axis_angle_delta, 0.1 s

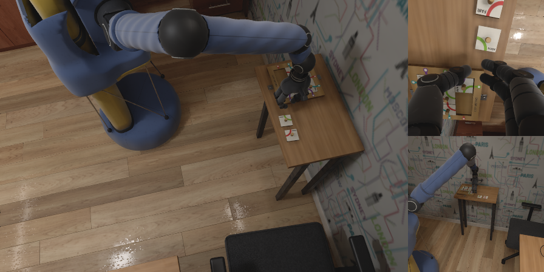R 566 -723 847, 1 0 -100, -97 24 -1, 17, tips 0 -20 176, 15 19 178, -15 19 178. Base. Camera 5 -1180 1994, 14 38 -91, 89 -45 -5

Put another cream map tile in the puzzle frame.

position: -2.1 -2.8 0.0; rotation: -0.12 0.60 -0.79 0.9; gripper: 1.7; thumb: 0.0 -0.1 0.0; index: 0.0 0.0 -0.1; middle: 0.0 0.0 0.0
base: 0.0 0.0 0.0
